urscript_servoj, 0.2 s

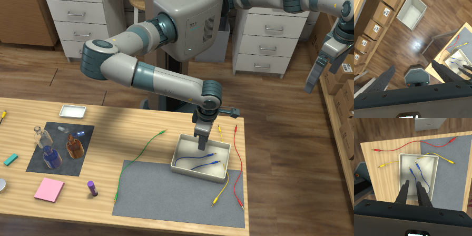R joints -41 128 42 110 114 -76 12, 541 -363 94, 1 0 -100, 52 -86 0, 27. L joints 119 -8 -87 26 -76 115 -142, 698 -10 323, 0 0 -100, 0 -100 0, 128. Torso joints 562. Camera 938 -839 1041, -46 40 -80, 64 77 2
servoj([-0.7141, 2.2328, 0.7408, 1.9228, 1.9941, -1.3245, 0.2086]) # right
rq_move(202) # right
servoj([2.0813, -0.1317, -1.5131, 0.4559, -1.3197, 2.0127, -2.4821]) # left
rq_move(0) # left
set_torso([0.562])

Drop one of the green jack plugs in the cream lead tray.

servoj([-0.6509, 2.2019, 0.6881, 1.9873, 1.9961, -1.3245, 0.4390]) # right
rq_move(196) # right
